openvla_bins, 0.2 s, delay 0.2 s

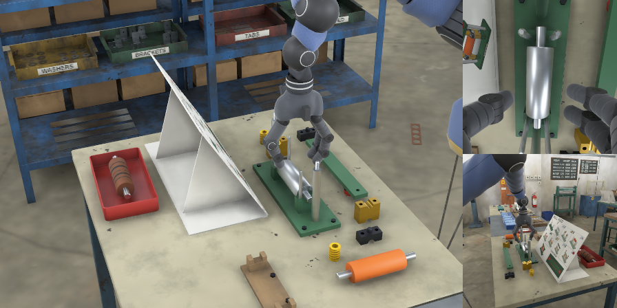R 153 8 1688, 2 85 52, 95 -18 26, 64, tips 0 -44 176, 15 43 178, -15 42 178. Base. Camera 1034, -3 -84 -54

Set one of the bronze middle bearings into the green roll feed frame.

152 116 103 128 134 130 109 128 128 128 128 128 128 128 128 128 128 128 128
